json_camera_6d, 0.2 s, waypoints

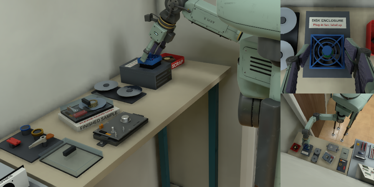R 37 -149 1372, -36 66 66, 59 -39 71, 66. Base. Camera 557, -9 -90 -42
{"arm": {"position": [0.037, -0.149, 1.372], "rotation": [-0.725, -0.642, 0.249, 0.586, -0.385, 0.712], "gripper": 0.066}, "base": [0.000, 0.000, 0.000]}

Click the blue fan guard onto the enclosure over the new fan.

{"arm": {"position": [0.038, -0.146, 1.374], "rotation": [-0.725, -0.642, 0.250, 0.587, -0.385, 0.712], "gripper": 0.055}, "base": [0.000, 0.000, 0.000]}
